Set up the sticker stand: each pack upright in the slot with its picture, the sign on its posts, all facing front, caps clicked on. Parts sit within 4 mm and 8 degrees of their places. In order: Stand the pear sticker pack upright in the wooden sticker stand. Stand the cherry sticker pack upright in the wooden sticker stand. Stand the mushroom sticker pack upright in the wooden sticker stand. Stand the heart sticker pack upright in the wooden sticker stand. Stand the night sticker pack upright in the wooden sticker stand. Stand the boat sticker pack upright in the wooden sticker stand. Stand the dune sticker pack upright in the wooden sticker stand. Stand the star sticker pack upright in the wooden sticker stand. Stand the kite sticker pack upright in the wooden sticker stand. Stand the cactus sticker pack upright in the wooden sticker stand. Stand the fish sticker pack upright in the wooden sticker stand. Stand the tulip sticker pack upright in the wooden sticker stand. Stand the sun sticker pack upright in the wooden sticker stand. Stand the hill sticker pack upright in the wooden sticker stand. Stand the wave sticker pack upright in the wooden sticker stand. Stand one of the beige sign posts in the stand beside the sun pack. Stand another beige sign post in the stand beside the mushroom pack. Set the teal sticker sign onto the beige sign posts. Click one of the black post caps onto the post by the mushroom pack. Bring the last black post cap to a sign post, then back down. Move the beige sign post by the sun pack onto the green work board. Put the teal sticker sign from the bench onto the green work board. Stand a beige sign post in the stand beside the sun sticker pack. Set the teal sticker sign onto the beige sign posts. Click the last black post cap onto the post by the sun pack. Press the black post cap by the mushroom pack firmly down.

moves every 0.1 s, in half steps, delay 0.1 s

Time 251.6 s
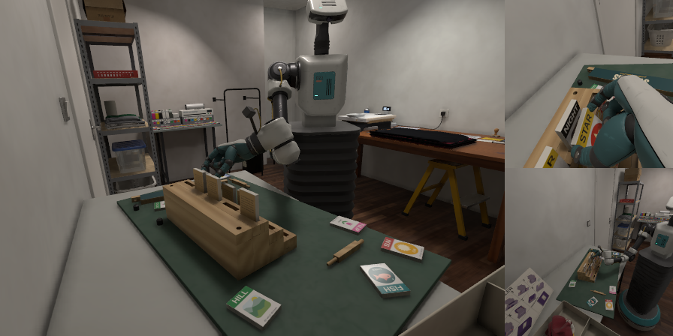C517 R466558430438563454437494578034t514513624i515579625m506545562r490543556l478541551e526557505

R497500497
R499500496
R503500497498502500500
R504500499497502497500
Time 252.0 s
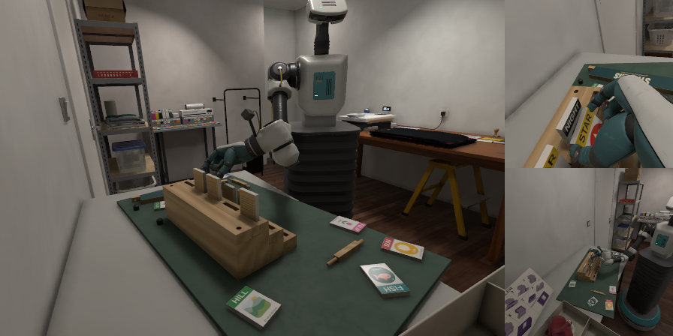C517 R465559429438563454437494578034t515513624i515579625m506545562r490543556l478541551e525556505

R503500503495502497500
R500502508491504494500
R498504514488506491500
R508502518
